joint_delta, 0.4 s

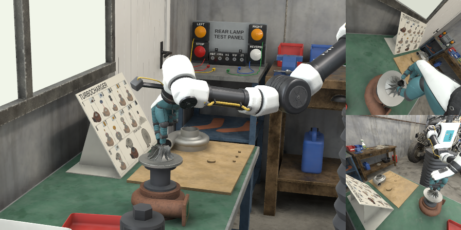R joints 53 -4 48 -40 -105 91, 594 -298 210, 0 0 -100, -12 -99 0, 13, tips 15 27 124, 15 67 125, 7 44 68, -10 40 60, -22 40 54. Torso joints 442. Base. Camera 1161 1075 655, -39 -89 -25, -92 40 2

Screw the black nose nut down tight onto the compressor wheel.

R355527792616644029502t500499500i500501500m500500503r500500503l500500504 B500500500
